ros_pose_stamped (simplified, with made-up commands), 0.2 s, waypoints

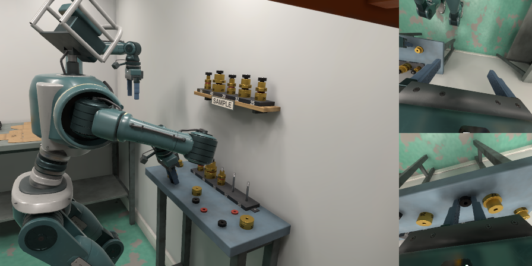R 377 -56 17, 34 3 -94, -7 100 1, 27. L 303 286 313, 0 0 -100, 0 100 0, 110. Base. Camera -48 -1029 494, 46 85 -25, 88 -47 6
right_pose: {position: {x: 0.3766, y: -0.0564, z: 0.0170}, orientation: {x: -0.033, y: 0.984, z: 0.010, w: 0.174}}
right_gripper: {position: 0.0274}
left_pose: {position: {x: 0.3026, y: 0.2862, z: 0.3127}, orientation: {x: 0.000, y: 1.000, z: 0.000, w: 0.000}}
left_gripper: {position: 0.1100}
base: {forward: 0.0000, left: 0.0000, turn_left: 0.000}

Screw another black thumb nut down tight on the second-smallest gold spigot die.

right_pose: {position: {x: 0.3765, y: -0.0562, z: 0.0170}, orientation: {x: -0.032, y: 0.984, z: 0.010, w: 0.174}}
right_gripper: {position: 0.0000}
base: {forward: -0.0001, left: 0.0000, turn_left: 0.000}
